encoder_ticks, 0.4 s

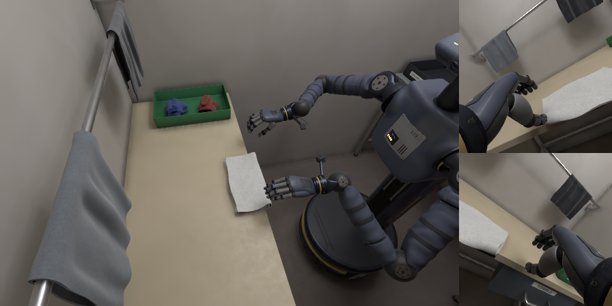R joints 31 58 -41 124 2 -54 65, 586 -244 881, 61 4 -79, 79 3 61, 43, tips 15 18 125, 21 76 126, 4 76 126, -13 77 122, -28 78 109. L joints 33 26 -50 120 -22 -70 63, 587 71 887, 69 -10 -72, -72 -4 -69, 63, tips 15 -8 124, 21 -85 126, 4 -86 125, -13 -86 122, -27 -88 109. Torso joints 575. Base. Camera 814 494 1636, -10 -64 -76, -99 15 0
2400,2705,1581,3462,2071,1429,2786,43,15,18,125,21,76,126,4,76,126,-13,77,122,-28,78,109,2425,2343,1477,3419,1801,1256,2770,63,15,-8,124,21,-85,126,4,-86,125,-13,-86,122,-27,-88,109,575,0,0,2048

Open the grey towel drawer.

2188,2790,1673,3433,1821,1599,2998,43,15,18,125,21,76,126,4,76,126,-13,77,122,-27,78,109,2307,2364,1439,3420,1522,1359,2902,62,15,-8,124,21,-85,126,4,-86,125,-13,-86,122,-27,-88,109,575,0,0,2048
